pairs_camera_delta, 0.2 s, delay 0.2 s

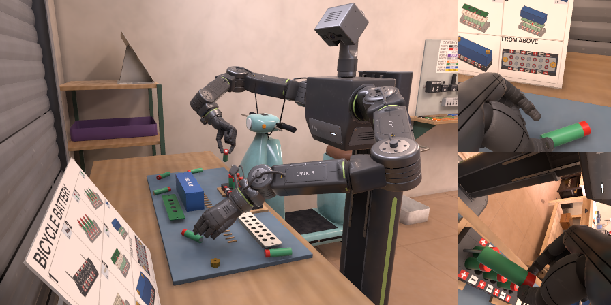R -10 -7 1163, -5 95 -29, 100 7 3, 6, tips 13 26 104, 13 51 105, 6 37 53, -8 34 48, -18 35 43. L -69 195 849, -49 64 59, 63 -20 75, 13, tips 13 -21 104, 13 -57 105, 6 -36 62, -8 -34 55, -18 -33 50. Base. Camera 461, -1 -97 -26

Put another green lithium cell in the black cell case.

R: position x=+38 y=-15 z=-97 rotation rx=-30.0 ry=-4.0 rz=-5.6 grip=-6 thumb thumb_x=+2 thumb_y=+18 thumb_z=-6 index index_x=+3 index_y=-17 index_z=-7 middle middle_x=+0 middle_y=+0 middle_z=-1 ring ring_x=+0 ring_y=+1 ring_z=-1 little little_x=+0 little_y=+0 little_z=+0 | L: position x=+0 y=+0 z=+0 grip=-1 thumb thumb_x=+1 thumb_y=+0 thumb_z=+0 index index_x=+0 index_y=+0 index_z=+0 middle middle_x=+0 middle_y=+0 middle_z=+0 little little_x=+0 little_y=+0 little_z=+0 | base forward=+0 left=+0 turn_left=+0.0
